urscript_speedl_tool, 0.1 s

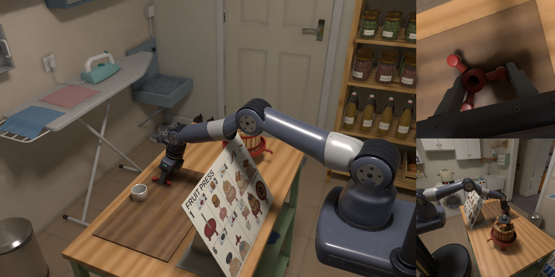R -196 916 1207, -31 94 14, 43 1 90, 64. Base. Camera 942, -2 52 85, 100 3 0

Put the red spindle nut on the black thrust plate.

speedl(in_tool([0.018, 0.005, -0.063, 0.00, 0.00, 0.00]), a=5)
rq_move(130)
set_base([0.000, 0.000, 0.00])
